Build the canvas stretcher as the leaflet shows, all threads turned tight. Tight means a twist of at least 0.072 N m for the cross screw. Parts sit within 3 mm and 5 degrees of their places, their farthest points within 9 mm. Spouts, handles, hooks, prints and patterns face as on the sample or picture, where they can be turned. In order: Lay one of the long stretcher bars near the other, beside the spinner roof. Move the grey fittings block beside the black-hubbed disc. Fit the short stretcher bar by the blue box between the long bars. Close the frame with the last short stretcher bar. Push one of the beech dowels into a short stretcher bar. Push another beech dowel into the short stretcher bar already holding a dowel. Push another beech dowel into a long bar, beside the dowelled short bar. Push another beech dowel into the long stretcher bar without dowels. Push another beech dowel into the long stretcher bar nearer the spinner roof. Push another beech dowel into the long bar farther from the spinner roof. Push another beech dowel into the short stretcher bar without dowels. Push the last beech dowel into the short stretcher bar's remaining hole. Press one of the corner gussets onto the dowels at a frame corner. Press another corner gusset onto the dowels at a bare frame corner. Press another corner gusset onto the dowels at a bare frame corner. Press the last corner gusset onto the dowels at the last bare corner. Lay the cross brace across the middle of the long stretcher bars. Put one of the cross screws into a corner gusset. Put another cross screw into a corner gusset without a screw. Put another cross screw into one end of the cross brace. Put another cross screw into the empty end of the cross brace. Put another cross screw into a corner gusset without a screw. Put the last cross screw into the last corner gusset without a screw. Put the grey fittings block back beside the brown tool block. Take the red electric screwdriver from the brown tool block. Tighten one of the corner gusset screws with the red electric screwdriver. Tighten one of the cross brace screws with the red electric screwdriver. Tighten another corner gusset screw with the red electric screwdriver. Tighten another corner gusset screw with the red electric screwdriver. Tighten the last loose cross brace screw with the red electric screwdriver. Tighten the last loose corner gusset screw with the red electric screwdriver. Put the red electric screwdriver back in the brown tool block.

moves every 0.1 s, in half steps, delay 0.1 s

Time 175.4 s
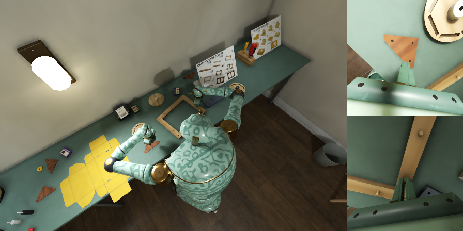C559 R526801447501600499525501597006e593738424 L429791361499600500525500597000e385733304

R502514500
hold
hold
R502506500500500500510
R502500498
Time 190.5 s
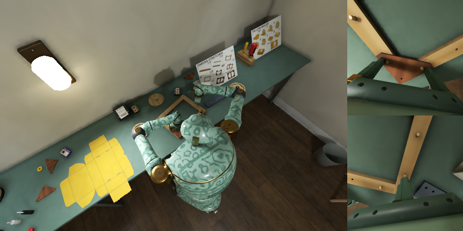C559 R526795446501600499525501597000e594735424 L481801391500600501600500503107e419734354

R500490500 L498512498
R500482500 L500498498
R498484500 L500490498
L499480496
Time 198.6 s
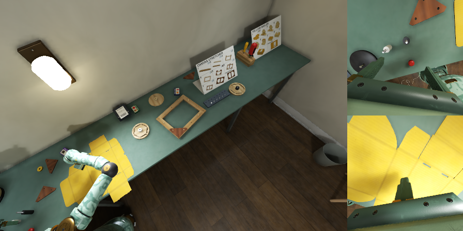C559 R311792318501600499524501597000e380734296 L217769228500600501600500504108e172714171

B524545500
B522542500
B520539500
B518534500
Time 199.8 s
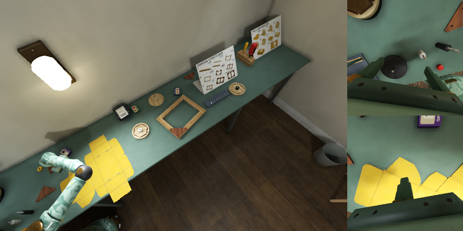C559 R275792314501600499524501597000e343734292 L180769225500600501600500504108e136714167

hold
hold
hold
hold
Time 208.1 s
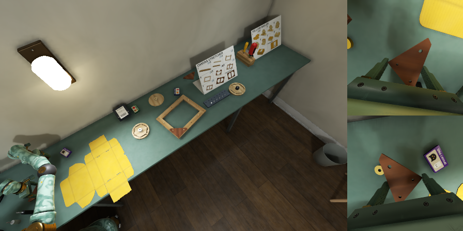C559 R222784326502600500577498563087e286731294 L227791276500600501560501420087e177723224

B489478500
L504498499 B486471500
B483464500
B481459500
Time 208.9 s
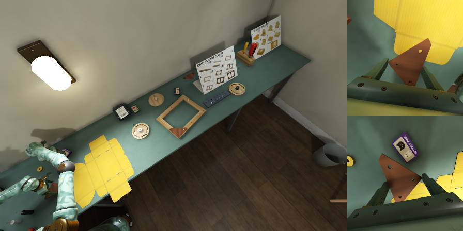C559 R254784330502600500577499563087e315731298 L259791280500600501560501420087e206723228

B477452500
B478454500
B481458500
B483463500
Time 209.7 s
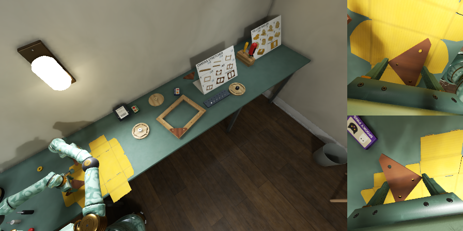C559 R289784335501600500577499563087e352731303 L294791285500600501560501420087e243723233

B498496500
B500496500
B501492500
B501487500
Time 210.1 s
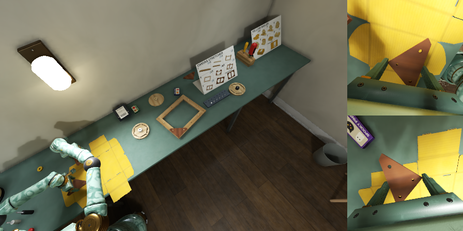C559 R291784336502600500577498563087e355731304 L296791286500600501560501420087e246723234

B501482500
B501478500
B502474500
B502470500
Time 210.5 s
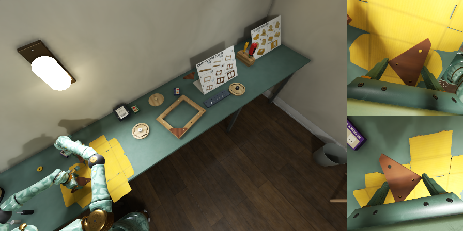C559 R297784340502600500577498563087e361731308 L302791290500600501560501420087e252723238

B502466500
B502462500
B503458500
B503454500
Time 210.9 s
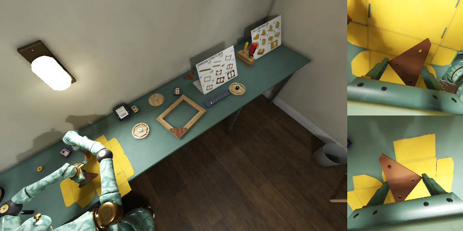C559 R309784349502600500577499563087e372731316 L314791299500600501560501420087e263723246

B503451500
B503448499
B503445499
B504442500
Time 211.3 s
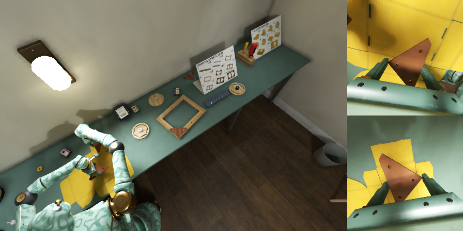C559 R326784362502600500578498563087e388731328 L331791312500600501560501420087e279723259

B504440500
B504436500
B504434499
B504433499
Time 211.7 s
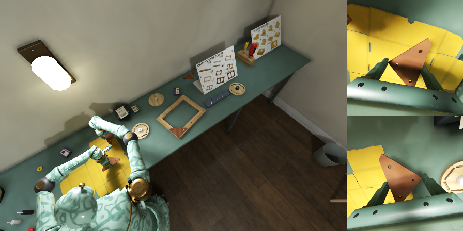C559 R347784377502600500577499563087e409731343 L352791327500600501560501420087e299723274

B504432499
B504430500
B504428500
B505427500
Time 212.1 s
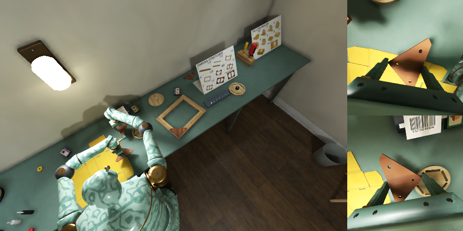C559 R370784394502600500578499563087e432731360 L375791345500600501560501420087e322723291

B505427499
B505427499
B504427500
B504427500
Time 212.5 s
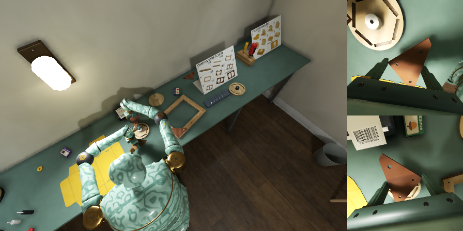C559 R395784413502600500578499563087e457731379 L400791363500600501560501420087e347723309

B504428500
B504430499
B504431499
B505431500
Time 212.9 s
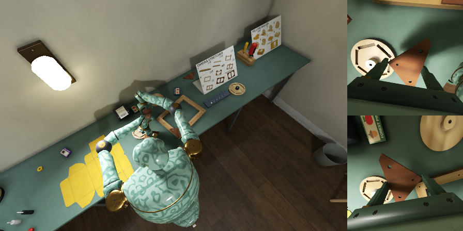C559 R422784433502600500578499563087e487731401 L427791383500600501560501420087e377723332

B505434500
B504435500
B503437499
B503439499
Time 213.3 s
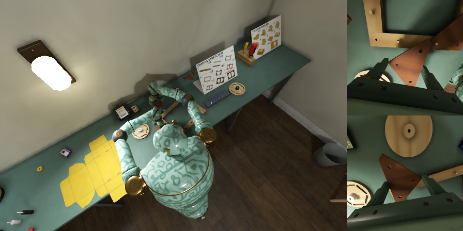C559 R442784448502600500578499563087e504731413 L447791398500600501559501420087e394723344

B504443499
B504446500
B503448500
B503452500
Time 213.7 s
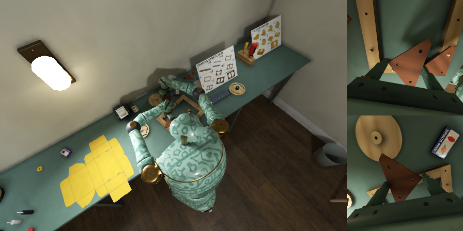C559 R461784462502600500578499563087e524731428 L466791412500600501559501420087e414723359

B503455500
B502458500
B502462500
B502467500
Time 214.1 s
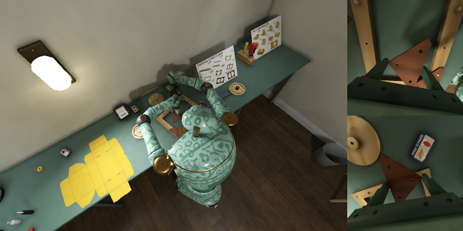C559 R476785473502600500578499563087e539731439 L481791423500600501559501420087e429723370

B502471500
B502475500
B501479499
B501484499
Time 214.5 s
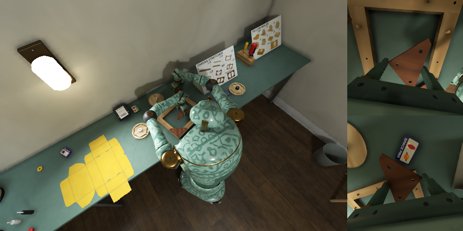C559 R486784480502600500578499563087e549731447 L490791430500600501559501420087e440723378

B501488500
B501492500
hold
hold
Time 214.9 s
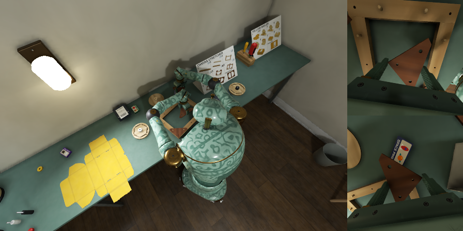C559 R490784483502600500578499563087e554731450 L494791433500600501559501419087e444723381

hold
hold
hold
L478502492500484500500
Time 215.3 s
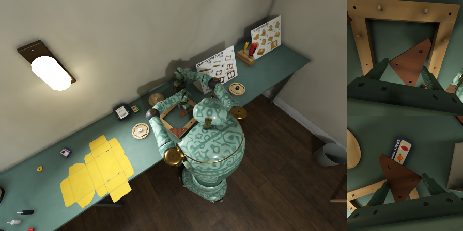C559 R490784482502600500578499563087e554731450 L494791432500600501559501419087e444723381

L452504484500464500500
L422506475500444500500
L405508468500430500500
L394510464498422500500
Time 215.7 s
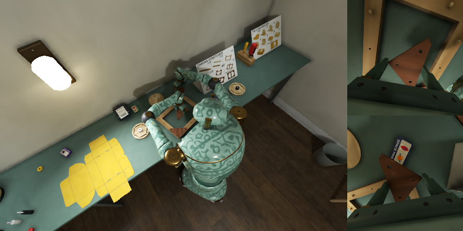C559 R490784482502600500578499563087e554731450 L483792429500600501580501440087e437724377

L392512465498420502500
L403512469498428502500
L420510474500440502500
L450514483500464500500
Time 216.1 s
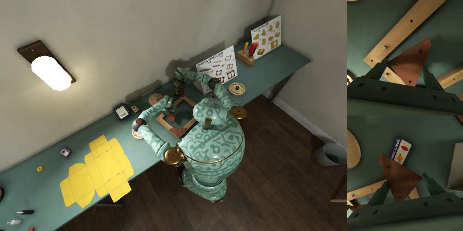C559 R490784482502600500578499563087e554731450 L461795423499600501600501490087e422726365

L478518492500484500500
L495512497
hold
hold
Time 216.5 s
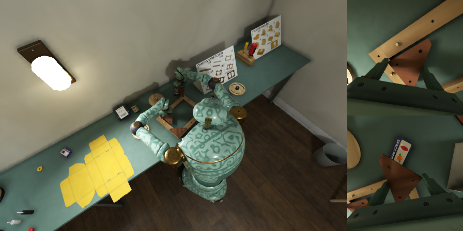C559 R490784482502600500578499562087e554731450 L456798421499600501600501502087e418728361

hold
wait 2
L479500498
L457500498
L440500497
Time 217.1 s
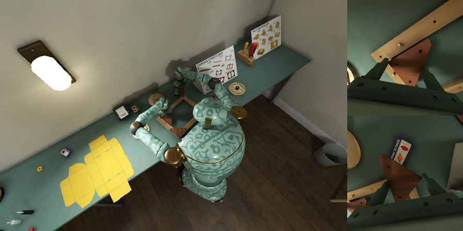C559 R490784482502600500578499563087e554731450 L454798421499600501600501502087e417728360

L436500497500500502500
L455504498
L475510498
L493512497
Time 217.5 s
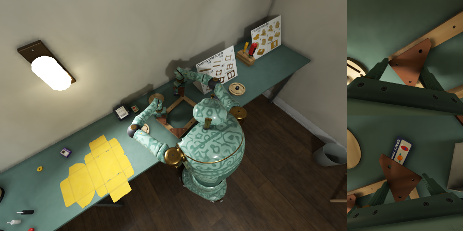C559 R490784482502600500578499563087e554731450 L443799421499600501600501502087e414728356

L498510498
hold
hold
hold
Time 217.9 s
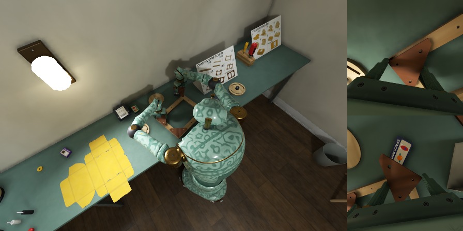C559 R490784482502600500578499562087e554731450 L442800421499600501600501502087e414729356

hold
L502502498500500500521
hold
hold
hold
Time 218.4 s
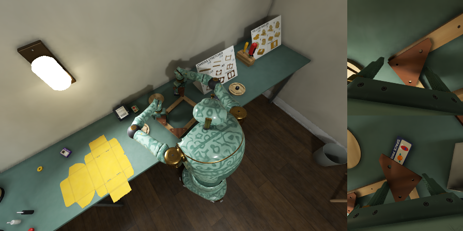C559 R490784482502600500578499563087e554731450 L442801420499600501600501502108e414729355

hold
hold
L502488500500510500500
L504480499500522500500
L508482501500546500500
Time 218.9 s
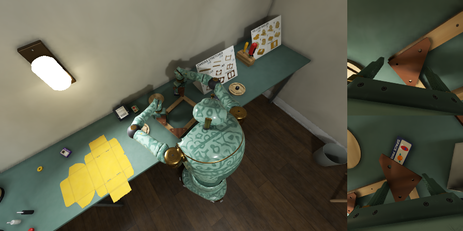C559 R490784482502600500578499563087e554731450 L442799421499600501600501497108e414729355

L510490500500568500500
L512496500500580500500
L512498500500582500500
L514500499500584500500
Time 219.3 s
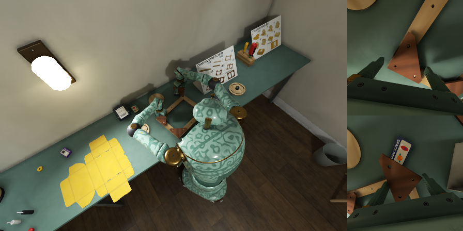C559 R490784482502600500578499562087e554731450 L444798421499600501587501451108e414725356

L512498500500584500500
L512498500500582500500
L512498500500582500500
L512500498500574500500
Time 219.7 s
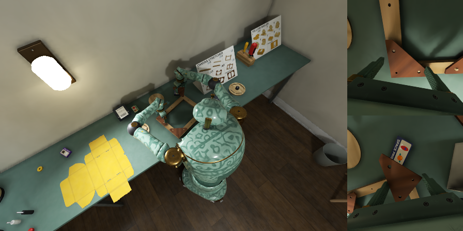C559 R490784482502600500578499563087e554731450 L447798421499600501544501410108e416723358

L510498500500562498500
L506498499500544500500
L504500499500528500500
L502506500500512500500
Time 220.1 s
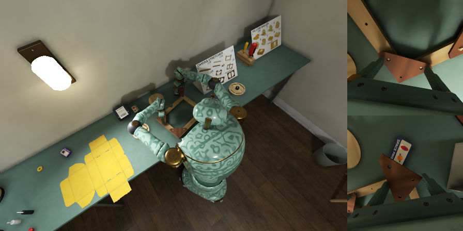C559 R490784482502600500578499563087e554731450 L449798421500600501505501400108e417721359

L502514498
L500518498
L500520498
L500526498
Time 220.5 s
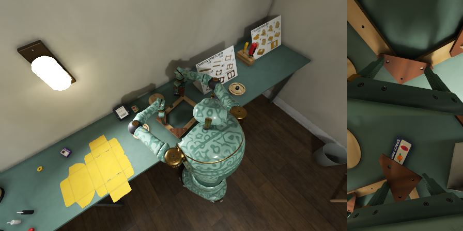C559 R490784482502600500578499563087e554731450 L449799421500600501502501400108e417722359

L499532496
L499532496
L499532494
L499534496
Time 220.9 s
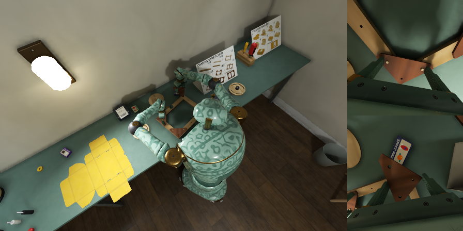C559 R490784482501600500578499563087e554731450 L449801421500600502502502400107e417723359

hold
hold
R502506487500484500500 L500516498
R505514471500466500500 L500500500
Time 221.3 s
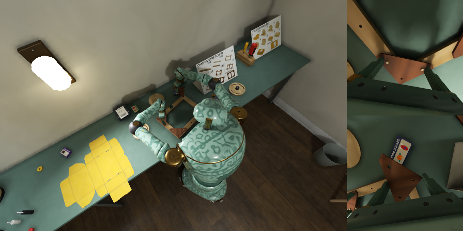C559 R490784482501600500578499563087e554731450 L449801421499600501502501400107e417723360

R510524452500446498500 L500490500
R513528437500432498500 L502480500
R515532428500424500500 L502472498
R515532428498424500500 L499470496
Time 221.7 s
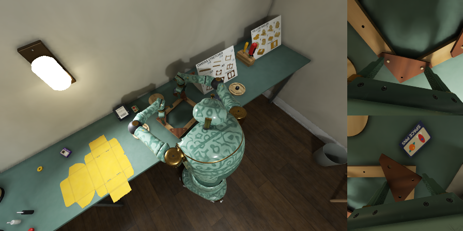C559 R492790471502600501545498589087e560733452 L449799421500600501502501400108e417722359

R513530437498432498500 L499474496
R511528449500444498500 L499480496
R508526468500466500500 L499488496
R503522485498486500500
